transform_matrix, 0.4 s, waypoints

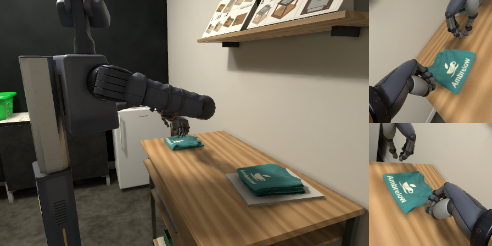R 515 69 903, 16 4 -99, 95 25 16, 4, tips 15 38 124, 21 56 125, 4 56 125, -13 57 121, -28 58 110. L 573 262 904, 11 -12 -99, -66 73 -17, 3, tips 15 -38 124, 21 -56 125, 4 -55 125, -12 -57 122, -28 -58 109. Base. Camera -188 -952 1300, 57 78 -26, 81 -59 -1
right matrix: -0.258 0.953 0.157 0.515 0.966 0.254 0.043 0.069 0.001 0.163 -0.987 0.903; gripper: 0.004; thumb: 0.015 0.038 0.124; index: 0.021 0.056 0.125; middle: 0.004 0.056 0.125; ring: -0.013 0.057 0.121; little: -0.028 0.058 0.110
left matrix: -0.743 -0.659 0.113 0.573 -0.669 0.733 -0.123 0.262 -0.002 -0.168 -0.986 0.904; gripper: 0.003; thumb: 0.015 -0.038 0.124; index: 0.021 -0.056 0.125; middle: 0.004 -0.055 0.125; ring: -0.012 -0.057 0.122; little: -0.028 -0.058 0.109
base: 0.000 0.000 0.000

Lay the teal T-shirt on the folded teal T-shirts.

right matrix: -0.238 0.950 0.202 0.476 0.971 0.232 0.053 0.084 0.003 0.208 -0.978 0.903; gripper: 0.003
left matrix: -0.724 -0.676 0.140 0.529 -0.690 0.708 -0.149 0.272 0.002 -0.204 -0.979 0.903; little: -0.028 -0.059 0.109
